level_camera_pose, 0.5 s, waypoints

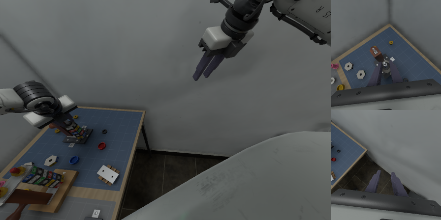R 138 223 381, -16 93 34, 91 0 42, 39. L -463 421 305, -42 86 29, 57 0 82, 26. Base. Head -25 48. Camera 1358, 0 74 67, 100 0 0
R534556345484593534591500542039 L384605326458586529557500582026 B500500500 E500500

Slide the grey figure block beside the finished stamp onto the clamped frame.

L384604326458586529558500582056
